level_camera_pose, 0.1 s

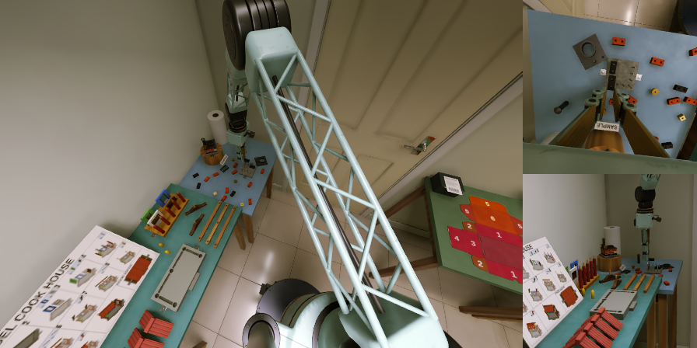R -119 861 725, 0 100 0, -35 0 -94, 16. Camera 944, 0 82 57, 100 0 0
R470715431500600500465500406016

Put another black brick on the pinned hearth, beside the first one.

R470716431500600500465500406009
